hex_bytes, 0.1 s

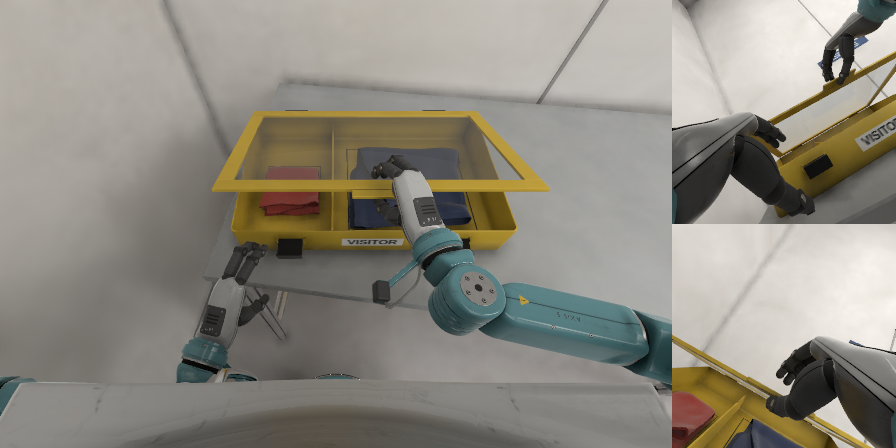R 73 392 315, -34 63 70, 1 -74 67, 28, tips 14 25 124, 21 68 125, 4 68 126. L -134 506 208, 31 60 74, 0 78 -63, 86, tips 15 4 124, 21 -97 125, 4 -97 126. Base. Head 0 58. Camera 603, 0 85 53, 100 0 0

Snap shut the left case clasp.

7E475384D7D48007F2BB980280D8028008008008008008008477FD86183881881A14D800800800800800800800800800800800800800800
